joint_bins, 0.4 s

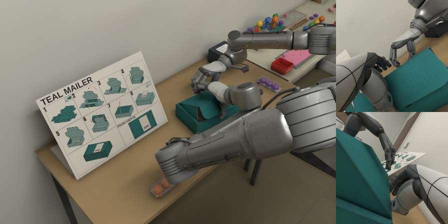R joints 55 29 -59 57 136 -53 -84, 673 -11 54, -6 53 -85, 9 85 52, 19, tips 16 33 134, 24 67 135, 7 69 135, -11 70 132. L joints 37 28 -77 112 -15 -90 89, 565 27 91, 32 2 -95, -95 -3 -32, 104, tips 8 18 128, 25 -119 131, 6 -120 131, -12 -120 128. Torso joints 805. Base. Camera -121 698 916, 61 -41 -68, -56 -83 0

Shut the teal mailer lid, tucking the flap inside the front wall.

128 128 128 129 128 129 128 50 128 129 128 129 129 128 128 128 128 128 128 128 134 128 134 118 136 137 125 255 128 127 128 128 128 128 128 128 128 128 128 128 128 128 128 128
